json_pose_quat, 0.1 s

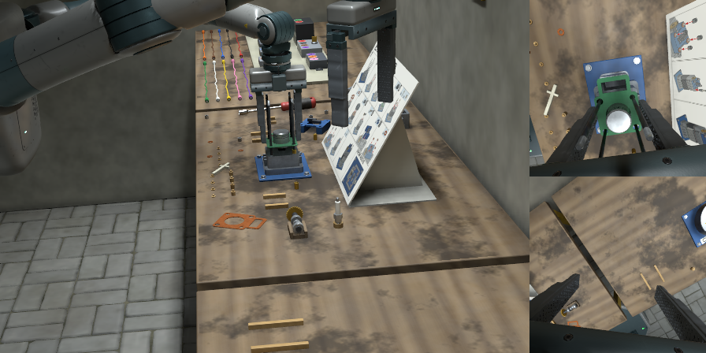R 732 -404 348, 0 1 -100, -64 -77 0, 128. L 647 271 83, 0 0 -100, 100 1 0, 71. Base. Camera 515 -1672 734, 4 93 -36, 100 -7 -6
{"right": {"position": [0.732, -0.404, 0.348], "rotation": [0.002, -0.940, 0.342, 0.002], "gripper": 0.128}, "left": {"position": [0.647, 0.271, 0.083], "rotation": [0.000, -0.703, -0.711, 0.000], "gripper": 0.071}, "base": [0.000, 0.000, 0.000]}

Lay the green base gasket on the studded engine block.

{"right": {"position": [0.732, -0.405, 0.348]}, "left": {"position": [0.647, 0.270, 0.070], "rotation": [-0.001, -0.703, -0.711, 0.000], "gripper": 0.068}}
